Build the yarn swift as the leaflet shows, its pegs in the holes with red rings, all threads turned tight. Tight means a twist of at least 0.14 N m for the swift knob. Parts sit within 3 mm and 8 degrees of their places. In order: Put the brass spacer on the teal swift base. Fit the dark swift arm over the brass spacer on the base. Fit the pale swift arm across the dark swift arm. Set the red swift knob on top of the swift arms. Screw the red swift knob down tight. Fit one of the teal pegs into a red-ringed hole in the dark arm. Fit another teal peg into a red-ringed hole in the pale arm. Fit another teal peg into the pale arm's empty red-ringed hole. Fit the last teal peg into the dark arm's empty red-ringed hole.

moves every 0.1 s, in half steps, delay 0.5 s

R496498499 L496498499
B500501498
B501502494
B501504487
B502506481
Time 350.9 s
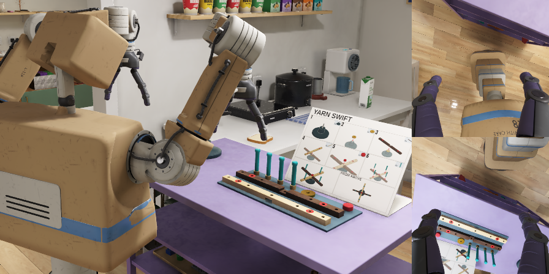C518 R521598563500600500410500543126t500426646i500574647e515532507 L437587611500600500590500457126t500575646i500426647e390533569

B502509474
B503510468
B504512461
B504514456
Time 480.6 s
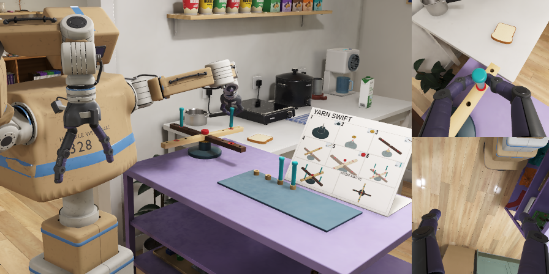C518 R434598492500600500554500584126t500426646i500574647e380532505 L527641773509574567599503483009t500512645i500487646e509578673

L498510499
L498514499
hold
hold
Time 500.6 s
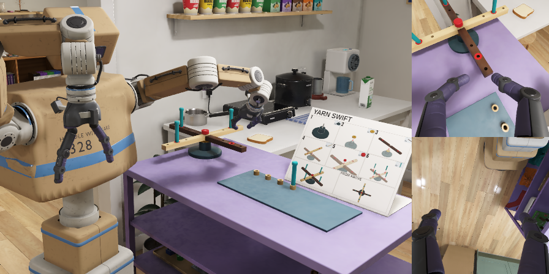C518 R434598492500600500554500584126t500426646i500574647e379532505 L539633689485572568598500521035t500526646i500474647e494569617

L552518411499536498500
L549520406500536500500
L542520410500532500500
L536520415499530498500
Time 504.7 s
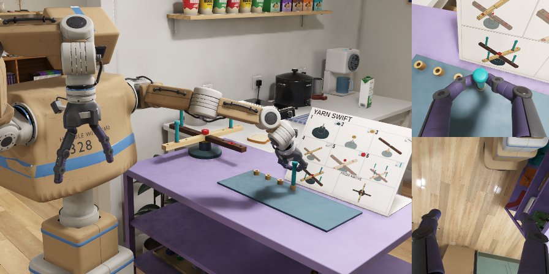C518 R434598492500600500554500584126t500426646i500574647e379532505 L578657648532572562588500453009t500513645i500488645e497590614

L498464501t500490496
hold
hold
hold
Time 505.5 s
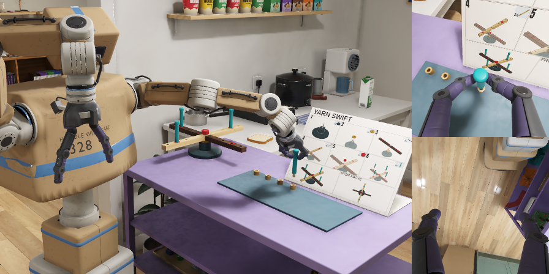C518 R434598492500600500554500584126t500426646i500574647e379532505 L578646648532572562588500453011t500514646i500487646e496583613

L450468596498468501500
L448472591498470499500t500488495i500517493
L444472590500470500500t500487494i500518492e503470519
L440474589501472502500t500485493i500522490e505476520
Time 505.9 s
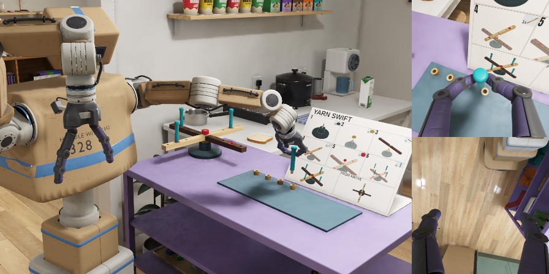C518 R434598492500600500554500584126t500426646i500574647e379532505 L576642655526573564593500463011t500514646i500487646e497579616

L434476588501472502500t500483492i500525488
L433478583502474501500t500481491i500528485
L430480580502478501500t500483492i500525487
L424482580504480501500t500484493i500523489
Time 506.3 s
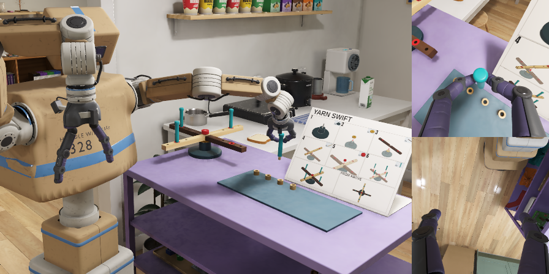C518 R434598492500600500554500584126t500426646i500574647e379532505 L564636677509574567599500487010t500514645i500487646e498573620

L421484576504482499500t500488495i500518492
L418488573506482500500t500489495i500516493
L420494563506484502500t500488495i500518492
L430502551506488502500t500485494i500522490
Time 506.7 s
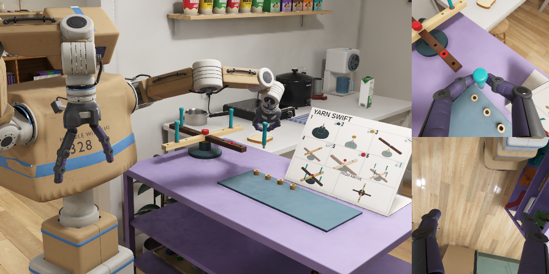C518 R434598492500600500554500584126t500426646i500574647e379532505 L551632693497574568600501504010t500514645i500488646e498569623

L449512536504492501500t500486494i500520491e505510504
L467518520502494501500t500490496i500514494
L485518508i500515494
L495514503502500501500
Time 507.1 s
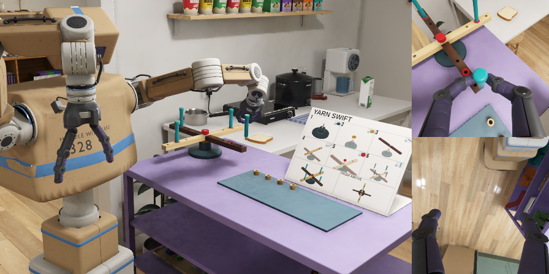C518 R434598492500600500554500584126t500426646i500574647e379532505 L534630709488572569599500517010t500514645i500487646e499570623

L498508499
hold
hold
hold
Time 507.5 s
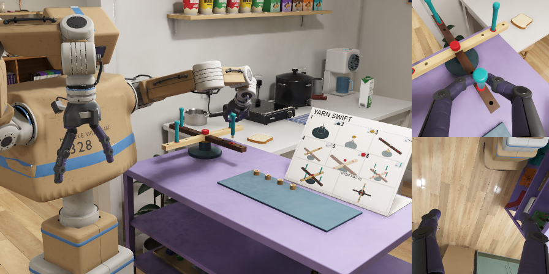C518 R434598492500600500554500584126t500426646i500574647e379532505 L525633716483570569597500523010t500514645i500487646e500572623

L500506500499500502500
L502516501499500504500
L501522502
L499520502
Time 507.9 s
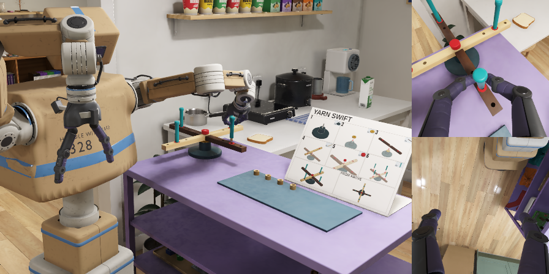C518 R434598492500600500554500584126t500426646i500574647e379532505 L525635716484570570597501522010t500514645i500487646e500573623

L498510499
L496502499498500499500
Lt500487495i500519492
Lt500485493i500522489
Lt500482491i500527486
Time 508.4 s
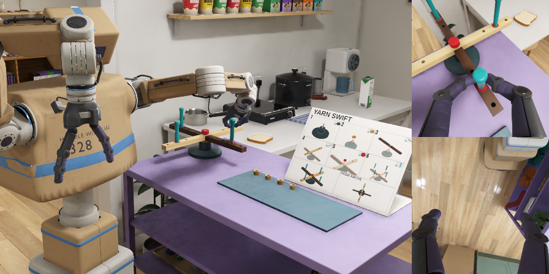C518 R434598492500600500554500584126t500426646i500574647e379532505 L526639716482570569597503523010t500514645i500487646e501576624

L498506499t500480490i500530484
L498512499t500478488i500533481
L498516501
L498518501
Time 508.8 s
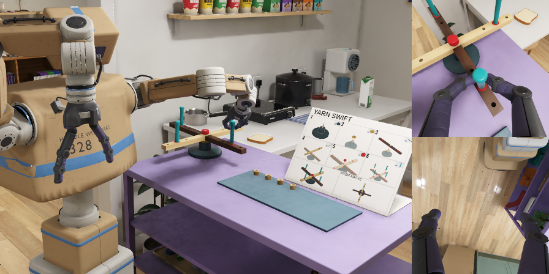C518 R434598492500600500554500584126t500426646i500574647e379532505 L526640716482570569597502523010t500514645i500487646e501575624

L498520501t500479489
L498520501
L499516502
hold
hold
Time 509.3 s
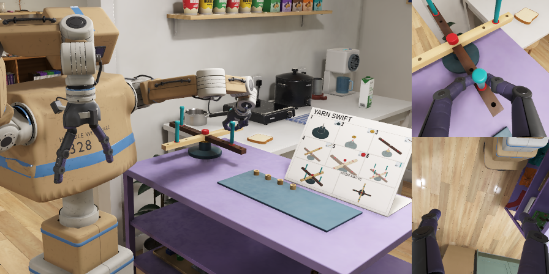C518 R434598492500600500554500584126t500426646i500574647e379532505 L525641716482570569597502523009t500513644i500487646e502577624

hold
L497506503
L497500503
L495496503
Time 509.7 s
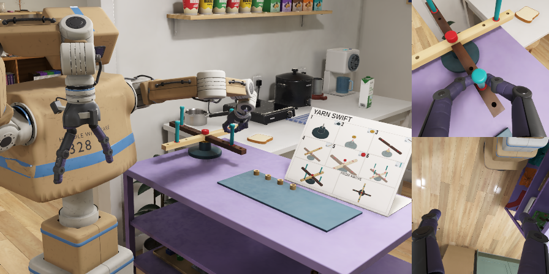C518 R434598492500600500554500584126t500426646i500574647e379532505 L526643716482570570597502523009t500513644i500487646e502578624

L495492503t500484493i500526487
Lt500494498i500509497
Lt500501500i500499500
Lt500503500i500497500
Lt500504500i500496500
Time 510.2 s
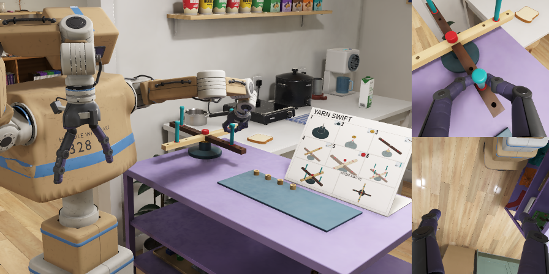C518 R434598492500600500554500584126t500426646i500574647e379532505 L525643716482570569597502523009t500513644i500487646e502577624

L498496501t500511500i500489500
hold
hold
Lt500502501i500497500
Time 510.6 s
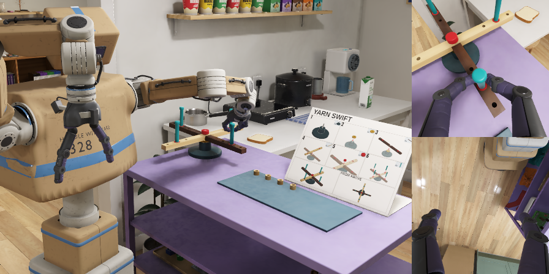C518 R434598492500600500554500584126t500426646i500574647e379532505 L525642716482570569597503523014t500515645i500485646e502577624

hold
L499494498
L500482484
L504468470
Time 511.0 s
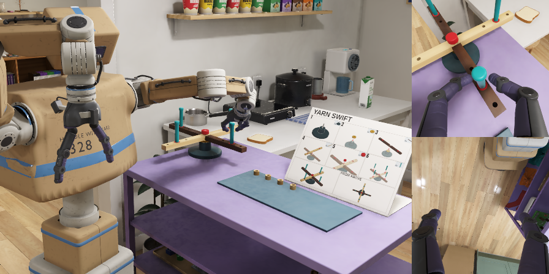C518 R434598492500600500554500584126t500426646i500574647e379532505 L525642716482570569597503523032t500525645i500476646e502577624

L506458462
L507456458t500506500i500494500
L505454458t500515500i500485500
L504450455
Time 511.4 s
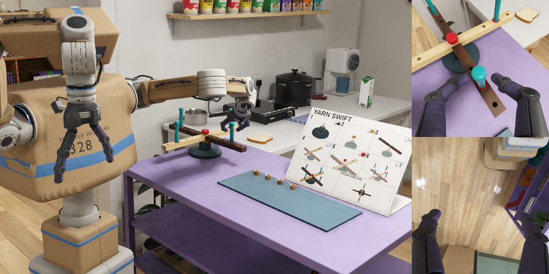C518 R434598492500600500554500584126t500426646i500574647e379532505 L525641716482570569597503523035t500526646i500475646e501576624

L503448451
L501448451
L501456461
L500466469
